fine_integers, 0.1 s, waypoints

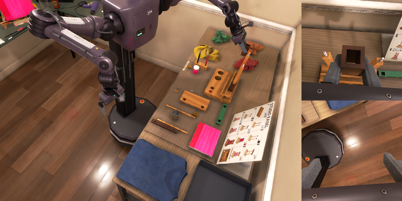R 322 -400 1148, 0 0 -100, 0 -100 0, 110. L 575 482 1172, 67 18 -73, 26 -97 0, 31. Base. Camera 865 -723 2000, -41 45 -80, 71 70 3
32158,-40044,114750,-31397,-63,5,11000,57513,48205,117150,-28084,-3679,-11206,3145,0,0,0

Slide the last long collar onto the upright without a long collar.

32151,-40104,114732,-31421,-2,15,11000,58193,51454,117002,-28085,-3678,-11204,0,0,0,0
